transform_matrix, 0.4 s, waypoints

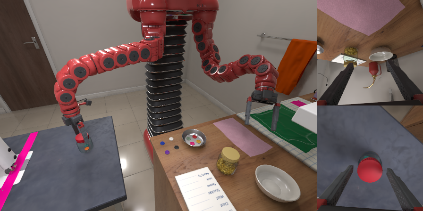R 398 -650 6, 0 0 -100, 86 52 0, 80. L 740 48 134, 54 -51 -67, 68 73 0, 80. Camera 1003 -481 505, -79 30 -54, 36 93 0
right matrix: -0.518 0.856 -0.003 0.398 0.856 0.518 0.001 -0.650 0.002 -0.002 -1.000 0.006; gripper: 0.080
left matrix: -0.487 0.685 0.542 0.740 0.458 0.729 -0.509 0.048 -0.743 0.000 -0.669 0.134; gripper: 0.080

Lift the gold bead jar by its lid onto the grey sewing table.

right matrix: -0.570 0.821 0.022 0.431 0.821 0.570 -0.031 -0.630 -0.038 0.000 -0.999 0.067
left matrix: -0.487 0.685 0.542 0.740 0.458 0.729 -0.509 0.048 -0.744 0.001 -0.669 0.133
